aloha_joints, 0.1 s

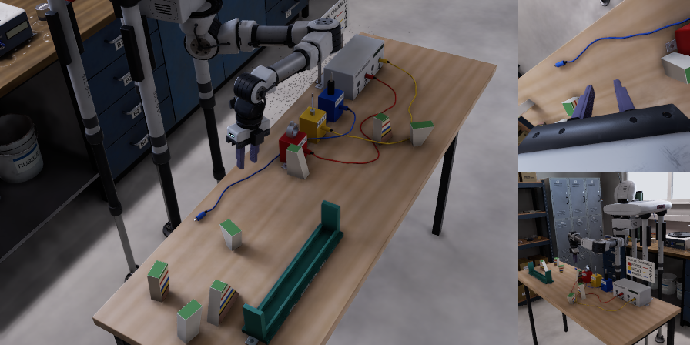R joints -18 93 81 123 80 88 97, 515 -304 138, -7 -11 -99, 39 91 -13, 36. Torso joints 673. Base. Camera 1175 -1479 1296, -35 66 -67, 91 42 -6
[-0.308, 1.628, 1.415, 2.142, 1.403, 1.542, 1.697, 0.33, 0.673, 0.000, 0.000, 0.000]

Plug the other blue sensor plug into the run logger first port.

[-0.174, 1.603, 1.443, 2.132, 1.467, 1.514, 1.977, 0.33, 0.673, 0.000, 0.000, 0.000]
